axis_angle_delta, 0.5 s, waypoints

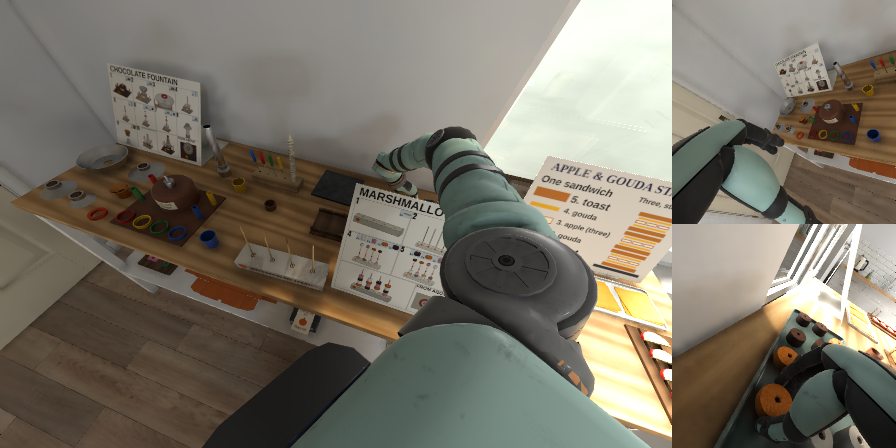R 399 -665 19, 14 -22 -97, -83 -55 0, 34, tips 12 14 105, 18 62 106, 4 60 105. L 414 145 519, 0 0 -100, -100 0 0, 81, tips 13 10 103, 18 -89 104, 3 -90 105. Base. Head -39 47. Camera 106 -51 607, 46 -43 -78, -62 -78 6

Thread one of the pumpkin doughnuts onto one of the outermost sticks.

right position: 1.3 0.9 3.1; rotation: 0.15 -0.54 0.83 1.2; gripper: 1.5; thumb: 0.1 1.2 -0.1; index: 0.0 -0.8 -0.1; middle: 0.0 -0.2 -0.1
left position: 0.1 -0.1 0.0
base: 0.0 0.0 0.0
